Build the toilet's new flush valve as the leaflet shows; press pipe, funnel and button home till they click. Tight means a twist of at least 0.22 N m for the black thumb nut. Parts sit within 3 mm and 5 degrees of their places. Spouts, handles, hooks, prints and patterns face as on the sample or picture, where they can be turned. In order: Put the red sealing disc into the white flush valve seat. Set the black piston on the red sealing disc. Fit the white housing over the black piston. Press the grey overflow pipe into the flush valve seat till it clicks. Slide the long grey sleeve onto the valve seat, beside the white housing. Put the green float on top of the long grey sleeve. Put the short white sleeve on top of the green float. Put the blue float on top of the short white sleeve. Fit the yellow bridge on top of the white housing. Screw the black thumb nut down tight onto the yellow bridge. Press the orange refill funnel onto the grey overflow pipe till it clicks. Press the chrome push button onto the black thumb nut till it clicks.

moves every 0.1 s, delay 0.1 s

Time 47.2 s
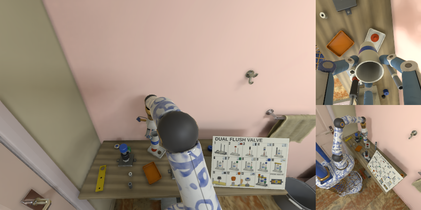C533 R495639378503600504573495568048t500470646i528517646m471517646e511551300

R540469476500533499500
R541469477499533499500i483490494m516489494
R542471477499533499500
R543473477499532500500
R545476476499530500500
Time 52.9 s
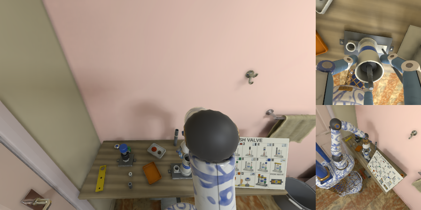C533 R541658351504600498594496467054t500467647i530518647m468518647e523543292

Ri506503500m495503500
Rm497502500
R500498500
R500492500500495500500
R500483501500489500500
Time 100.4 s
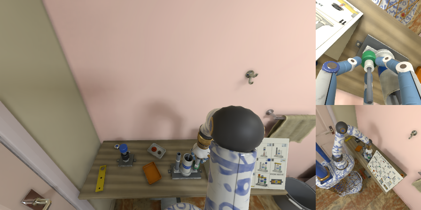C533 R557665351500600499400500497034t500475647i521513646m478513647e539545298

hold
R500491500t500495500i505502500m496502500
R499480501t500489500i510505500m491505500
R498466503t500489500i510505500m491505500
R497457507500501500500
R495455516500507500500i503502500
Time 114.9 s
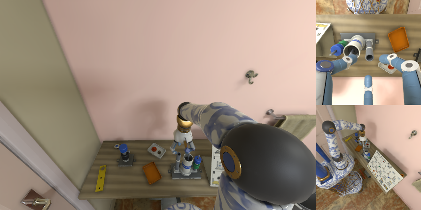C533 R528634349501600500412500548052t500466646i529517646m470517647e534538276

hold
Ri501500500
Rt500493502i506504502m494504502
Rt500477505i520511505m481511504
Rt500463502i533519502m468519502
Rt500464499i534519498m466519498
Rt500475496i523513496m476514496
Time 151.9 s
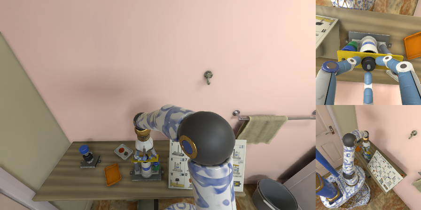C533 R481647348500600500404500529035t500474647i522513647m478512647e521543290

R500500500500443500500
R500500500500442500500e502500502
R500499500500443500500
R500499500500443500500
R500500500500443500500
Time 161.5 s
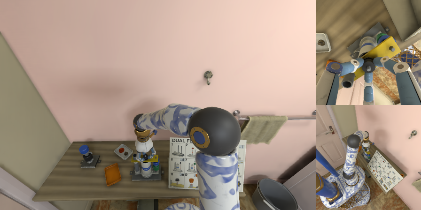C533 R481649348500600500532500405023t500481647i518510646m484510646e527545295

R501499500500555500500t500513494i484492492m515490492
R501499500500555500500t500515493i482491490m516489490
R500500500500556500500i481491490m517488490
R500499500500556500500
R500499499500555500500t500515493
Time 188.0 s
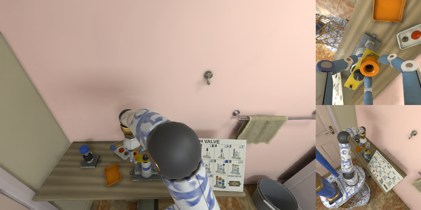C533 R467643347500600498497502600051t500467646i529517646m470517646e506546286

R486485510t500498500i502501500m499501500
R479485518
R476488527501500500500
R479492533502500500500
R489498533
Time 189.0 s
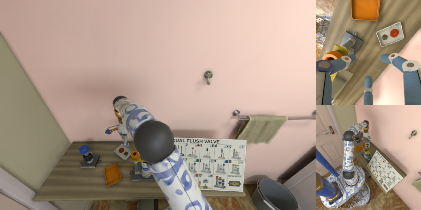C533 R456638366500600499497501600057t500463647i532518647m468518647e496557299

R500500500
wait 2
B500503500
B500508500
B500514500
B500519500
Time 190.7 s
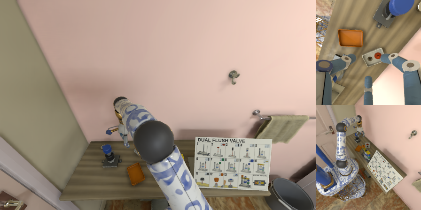C533 R456638367500600499497501600057t500463647i532518647m468518647e496557299

B500552500
B500551500
B499550500
B499549500
B500547500
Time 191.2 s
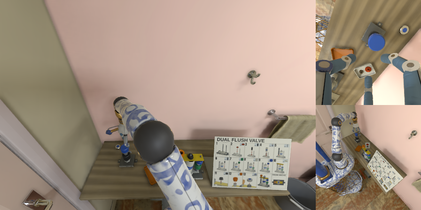C533 R456638367500600499497501600057t500463647i532518647m468518647e496557299

B500543500
B500539500
B499535500
B500531500
B500526499
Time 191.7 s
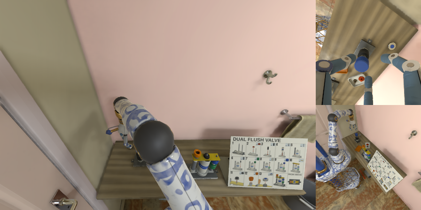C533 R456638367500600499497501600057t500463647i532518647m468518647e496557299

B500521499
B500515500
B500509501
B500504500
hold
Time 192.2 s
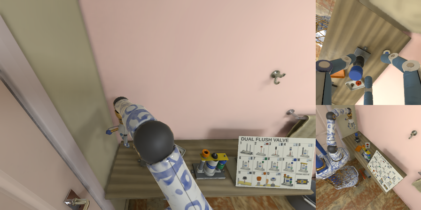C533 R456638367500600499497501600057t500463647i532518647m468518647e497557299

hold
hold
R500495504
R500492511
R500501522
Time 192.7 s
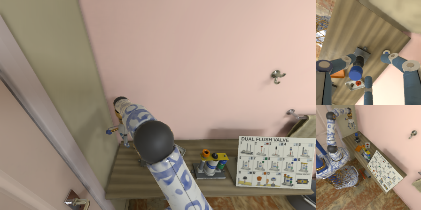C533 R456637367500600500497500600057t500463647i532518647m468518647e496557299

R500515530
R499531530
R499542526
R500548522
R500550520
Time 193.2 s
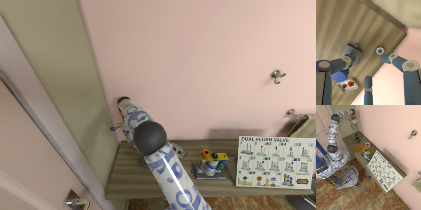C533 R456647380500600499497501600057t500463647i532518647m468518647e493569311

R500549520
R500547521
R500543521
R500536520
R500526514
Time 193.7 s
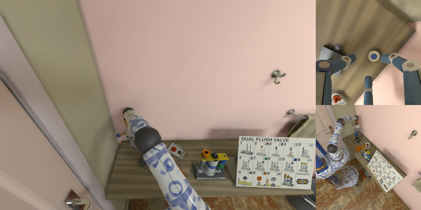C533 R455672391500600499497501600057t500463647i532518647m468518647e490586322

R500518507
R500509502
hold
hold
hold
hold
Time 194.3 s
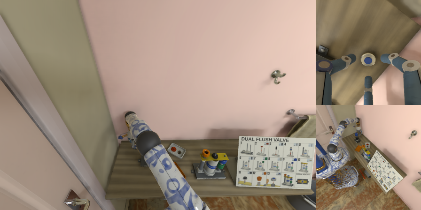C533 R455681395500600499497501600057t500463647i532518647m468518647e490594326

R502505500
R503510501
R502515501
R501517500501500500500
R500515499
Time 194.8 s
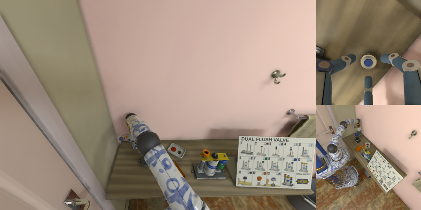C533 R456685395500600499497501600057t500463647i532518647m468518647e490596326

R500510500
R500505500
hold
hold
R500500500t500503500i497498500m502498500
Rt500505500i496497500m504497500
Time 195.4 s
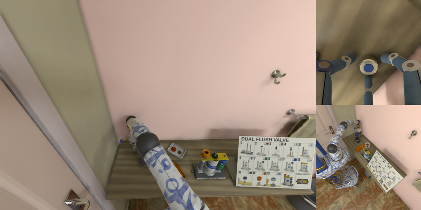C533 R456689395500600500497500600057t500463647i532518647m468518647e489597327

Rt500505500i496497500m504497500
Rt500505500i495497500m505498500
Rt500505500i495498500m505498500
Rt500505500i495498500m505498500
Rt500505500i495498500m504497500
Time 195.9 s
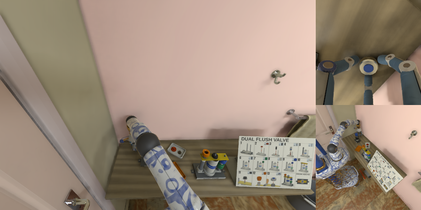C533 R456689395500600500497500600043t500471647i526515647m474515647e489597327

Rt500505500i496497500m504497500
Rt500501500i499499500m501499500
Rt500507497i491494496m510495496
Rt500514493i482489490m519489490
Rt500520491i475486486m525486486
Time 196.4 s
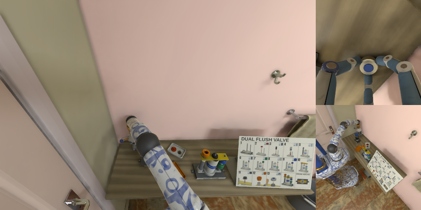C533 R456689395500600500497500600035t500475647i522513647m478513647e489597327

Ri476487487m523486487
Ri477487487
hold
hold
R501490500
R503479500
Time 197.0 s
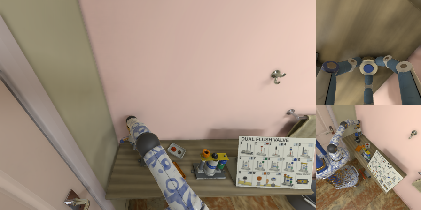C533 R456689395500600500497500600033t500476646i521512646m479513646e489597327

R510466500
R518459500500501500500
R529458500500503500500
R539461499500505500500
R546467498499505500500e518467490
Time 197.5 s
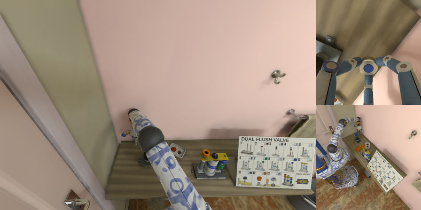C533 R463673396500600501499499600033t500476646i521512646m479513646e494584324

R548472496499505500500e519470490
R550476495499506499500
R552478494500506499500
R552479493500506499500
R552480492499506500500
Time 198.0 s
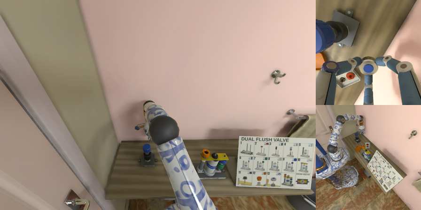C533 R489658394500600501509499600033t500476646i521512646m479513646e505568318

R552481490499506500500
R552481488499506499500
R550481485499507499500
R550481483499507499500
R549480481500507500500
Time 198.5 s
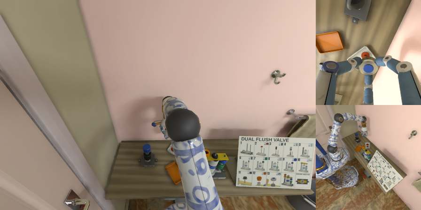C533 R516648388500600500520500598033t500476646i521512646m479513646e517557312

R548479478500506500500
R546480476499506499500
R546480474499506499500
R545481473499507500500
R544482471499507500500
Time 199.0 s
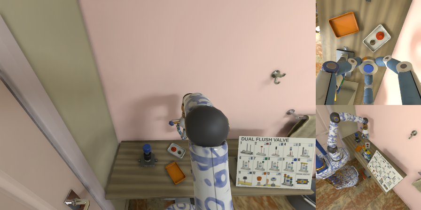C533 R541638377500600501531500595033t500476646i521512646m479513646e527547301

R544484470499506499500
R544487468500505499500
R544493467500505500500
R543500468499505500500
R538511473499505499500m522485487
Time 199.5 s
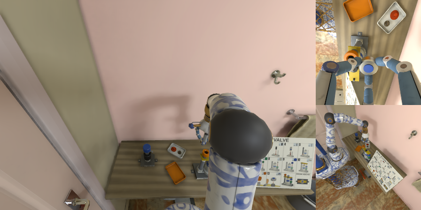C533 R564631361500600501541499591033t500476646i521512646m479513646e535541289

R530519479499504499500
R518520487499503500500
R510517494
R504510498
hold
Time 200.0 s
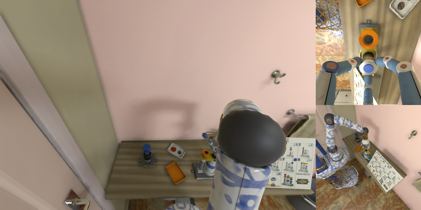C533 R578639351499600500547501588033t500476646i520513646m478512646e539542289

hold
hold
R500500500
R501502501e497501503
R501504501e497502505
R501505501
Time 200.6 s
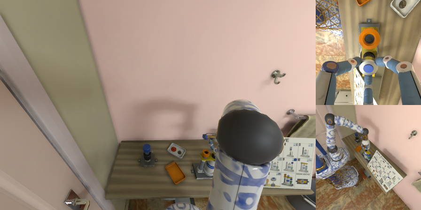C533 R578640351500600500547500588033t500476646i520513646m478512646e538542290

R500505500
R500505500
R500506501
R500506500
R500505500
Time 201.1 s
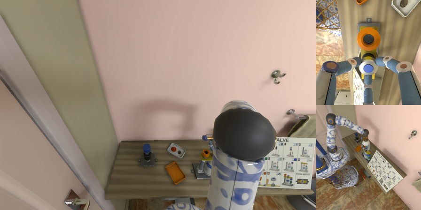C533 R578643351500600500547501588033t500476646i520513646m478512646e538543292

R500505499
R500505500
R500503500i479486488m523486487
hold
hold
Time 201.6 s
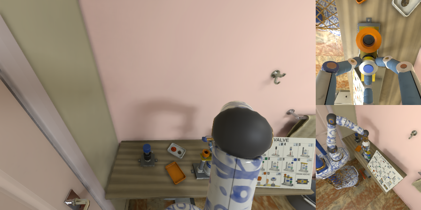C533 R578645351500600500547500588033t500476646i520513646m478512646e538543293

R500504500t500526486i470482480m532482479
R500505500t500528484i467480477m534480476
R500507500t500529484m535480475
R500508501i467480476
R500508501m534479475
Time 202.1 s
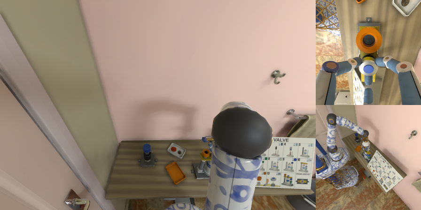C533 R579646351500600500547500588032t500477645i520512645m479513645e538543294

Ri466480476
Rm534480476
hold
R500507500
R500502500
R500497500
R500497500
R500497500
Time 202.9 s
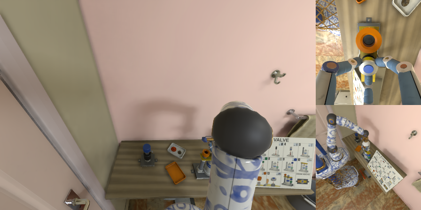C533 R578645351500600499547501588032t500477645i520512645m479513645e538543293

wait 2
R500498501t500515493i481489490m519488490
R500499501t500501500i499500500m501500500
Rt500499500i501500500m500501500
Rt500499500i501501500m499501500
Rt500499499i501501499
Rt500499499i502501499m499501499
Rt500494500i506503500m495503500
Rt500493500i506503501m494504500
Rt500495501i505502501m496502501
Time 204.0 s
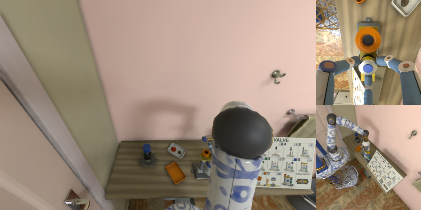C533 R578645352500600500547500588041t500471646i524514645m475515646e538543293

R500499499t500497501i504502501m497501501
R500493499t500493500i507504500m494503500
R500486498t500488500i511506500m490506500
R499476494t500490500
R497468490
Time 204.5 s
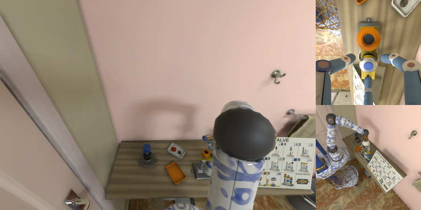C533 R578642351500600500547501588063t500460646i534520646m466520647e538542291

R495462487
R494461488500500500500
R494464489
R494470490
R494479493
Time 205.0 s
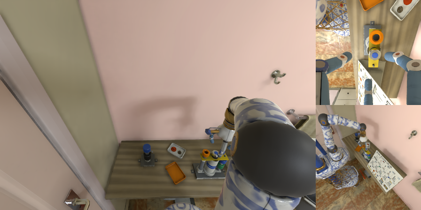C533 R576624345500600500547500588075t500455647i539523646m461523647e539538276

R495488495
R498495497
hold
hold
R500500500
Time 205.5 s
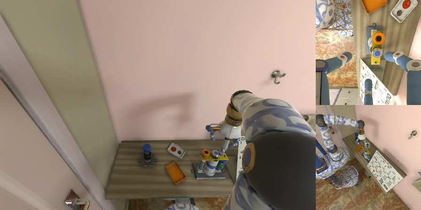C533 R574617343500600500547500588075t500455647i539523646m461523647e540537271

hold
hold
hold
hold
hold
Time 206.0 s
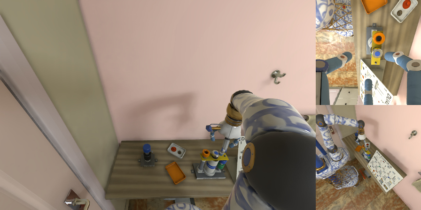C533 R574617343500600500547500588075t500455647i539523646m461523647e540537271

hold
hold
hold
hold
hold
